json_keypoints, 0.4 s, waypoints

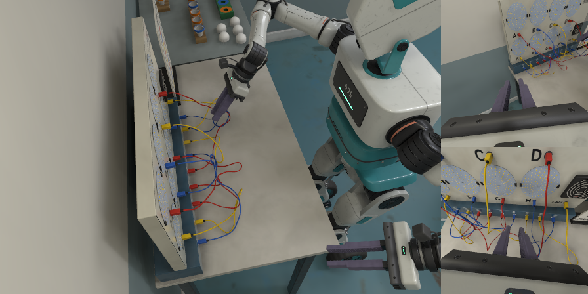R 540 -144 226, 58 11 -80, -1 -99 -14, 24. L 354 433 306, 81 -30 -50, -34 -94 0, 24. Base. Camera 597 626 1087, -5 -59 -81, -98 18 -8
{"right": {"points": [469.6, -157.4, 322.4, 539.7, -122.1, 229.0, 539.4, -165.5, 222.7]}, "left": {"points": [256.3, 468.4, 365.8, 346.6, 412.0, 306.2, 361.6, 453.2, 306.0]}, "base": [0.0, 0.0, 0.000]}

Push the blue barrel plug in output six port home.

{"right": {"points": [412.2, -182.2, 400.1, 480.5, -147.2, 305.3, 480.3, -190.7, 299.3]}, "left": {"points": [256.4, 467.9, 365.9, 346.7, 411.6, 306.2, 361.7, 452.9, 306.1]}, "base": [0.0, 0.0, -0.001]}
